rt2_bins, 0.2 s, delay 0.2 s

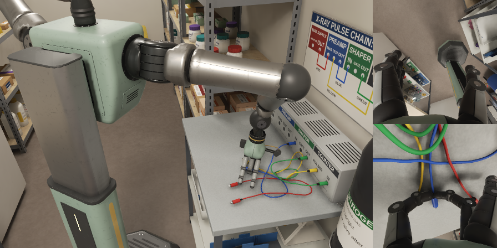R 316 -452 7, -8 6 -100, -99 -12 7, 1, tips 0 -13 129, 23 98 133, 0 6 130, -23 99 132. L 373 357 327, 0 0 -100, 0 -100 0, 126, tips 0 76 145, 23 -74 147, 0 -74 147, -23 -74 147. Camera -592 -688 819, 73 42 -54, 47 -88 -4

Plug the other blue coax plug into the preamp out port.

0 138 127 145 130 127 91 254 128 128 128 128 125 130 128 129 129 128 126 130 128 128 128 128 128 128 0 128 128 128 128 128 128 128 128 128 128 128 128
